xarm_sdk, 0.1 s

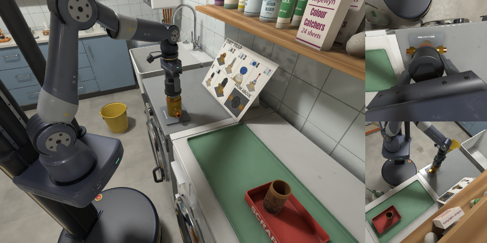R 310 433 1018, 0 -1 -100, -74 67 -1, 71. Base. Camera 583 -299 1448, -23 73 -64, 96 27 -4
arm.set_servo_cartesian([309.5, 432.6, 1017.8, -179.5, -0.3, -132.4])
arm.set_gripper_position(552)
base.move(0.0, 0.0, 0.0)

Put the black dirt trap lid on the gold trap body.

arm.set_servo_cartesian([309.7, 432.6, 1015.2, -179.5, -0.3, -132.5])
arm.set_gripper_position(476)
base.move(0.1, 0.1, 0.0)
